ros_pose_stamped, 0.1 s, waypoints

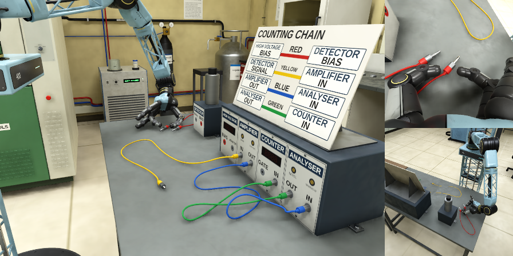R 628 243 12, -15 -77 -62, -99 8 15, 34, tips 0 -30 158, 30 125 157, 0 28 160, -30 122 160. Camera 442 -917 418, 24 91 -33, 97 -26 0
pose: {position: {x: 0.6284, y: 0.2432, z: 0.0120}, orientation: {x: 0.634, y: -0.639, z: 0.242, w: 0.361}}
gripper: {position: 0.0338}
thumb: {thumb_x: 0.0000, thumb_y: -0.0295, thumb_z: 0.1577}
index: {index_x: 0.0303, index_y: 0.1246, index_z: 0.1566}
middle: {middle_x: 0.0000, middle_y: 0.0276, middle_z: 0.1602}
ring: {ring_x: -0.0303, ring_y: 0.1216, ring_z: 0.1598}

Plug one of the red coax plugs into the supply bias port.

pose: {position: {x: 0.6284, y: 0.2430, z: 0.0115}, orientation: {x: 0.636, y: -0.635, z: 0.244, w: 0.364}}
gripper: {position: 0.0251}
thumb: {thumb_x: 0.0000, thumb_y: -0.0245, thumb_z: 0.1578}
index: {index_x: 0.0303, index_y: 0.1247, index_z: 0.1565}
middle: {middle_x: 0.0000, middle_y: 0.0226, middle_z: 0.1602}
ring: {ring_x: -0.0303, ring_y: 0.1255, ring_z: 0.1559}
